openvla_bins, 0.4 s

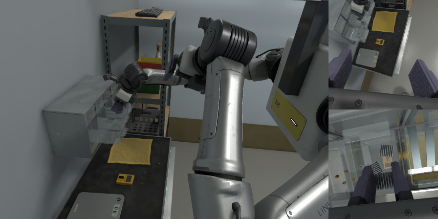R -202 -9 901, -52 73 44, 9 -47 88, 28. L 58 -76 527, -30 20 93, 92 30 24, 94. Camera 856, 5 -88 -47

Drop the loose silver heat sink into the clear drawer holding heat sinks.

120 150 140 128 128 128 0 128 128 128 128 128 128 255
